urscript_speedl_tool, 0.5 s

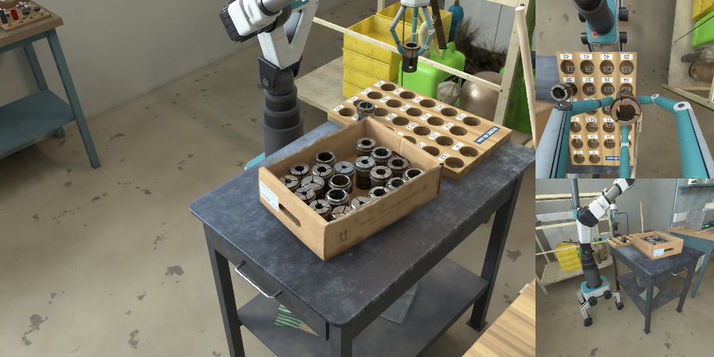R 381 794 1593, -1 100 -1, 98 1 21, 49, tips 0 -30 198, 28 16 199, -27 16 199. Base. Camera 1771, -5 62 78, 100 8 0

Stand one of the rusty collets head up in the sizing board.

speedl(in_tool([0.001, 0.002, 0.007, 0.00, 0.00, 0.00]), a=5)
rq_move(204)
set_thumb([0.000, 0.000, 0.000])
set_index([0.000, 0.000, 0.000])
set_middle([0.000, 0.000, 0.000])
set_base([0.000, 0.000, 0.000])
